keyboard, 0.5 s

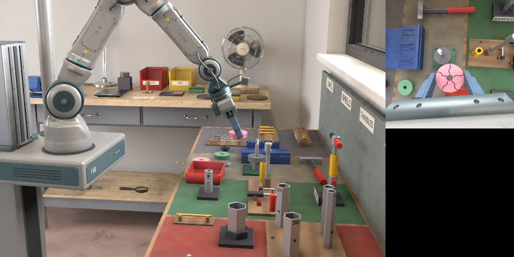R 145 376 1472, 41 91 1, 2 0 -100, 58. Base. Camera 522, 0 24 97, 100 0 0

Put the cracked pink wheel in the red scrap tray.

> a86 f46 s30 e8 x10
